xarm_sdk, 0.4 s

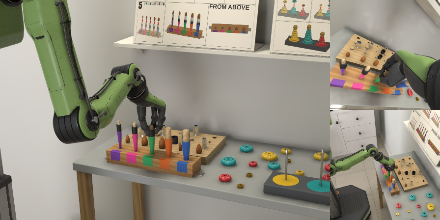R 433 -251 121, 0 0 -100, 95 -30 0, 12, tips 15 33 124, 24 60 126, 6 61 125, -10 43 56. Base. Camera -969 -985 707, 85 42 -31, 43 -90 -3
arm.set_servo_cartesian([432.5, -251.1, 120.5, 179.9, 0.0, 72.4])
arm.set_gripper_position(106)
arm.move_thumb(15.1, 33.4, 124.1)
arm.move_index(23.9, 60.2, 125.6)
arm.move_middle(5.7, 60.7, 124.8)
arm.move_ring(-10.0, 42.8, 55.7)
base.move(0.0, 0.0, 0.0)

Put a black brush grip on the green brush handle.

arm.set_servo_cartesian([432.5, -251.2, 120.3, 180.0, -0.1, 72.4])
arm.set_gripper_position(160)
arm.move_thumb(15.3, 29.6, 124.4)
arm.move_index(24.2, 64.1, 125.7)
arm.move_middle(5.7, 64.5, 125.0)
arm.move_ring(-10.0, 42.4, 56.0)
